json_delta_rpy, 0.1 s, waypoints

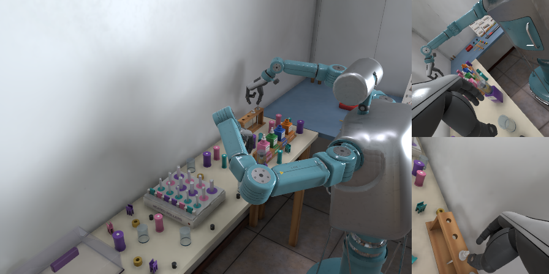R 708 -246 960, 0 0 -100, 89 46 0, 13, tips 15 27 124, 15 66 125, 6 44 74. L 458 250 998, 0 0 -100, 0 100 0, 52, tips 15 -14 125, 21 -81 126, 4 -80 126. Base. Camera -172 1290 1784, 53 -68 -50, -80 -60 -2

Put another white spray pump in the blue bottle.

{"right": {"position": {"x": 1.2, "y": 0.0, "z": -26.6}, "rotation": {"roll": 0.1, "pitch": -0.3, "yaw": -0.3}, "grip": 0.13, "thumb": {"thumb_x": 0.2, "thumb_y": -0.6, "thumb_z": 0.1}, "index": {"index_x": -0.4, "index_y": 0.4, "index_z": -0.2}, "middle": {"middle_x": 0.0, "middle_y": 0.1, "middle_z": 0.2}}, "left": {"position": {"x": 0.0, "y": 0.0, "z": -0.1}, "thumb": {"thumb_x": 0.0, "thumb_y": 0.5, "thumb_z": 0.0}, "index": {"index_x": 0.0, "index_y": -0.2, "index_z": 0.0}, "middle": {"middle_x": 0.0, "middle_y": -0.1, "middle_z": 0.0}}, "base": {"forward": 0.1, "left": 0.6, "turn_left": 0.0}}
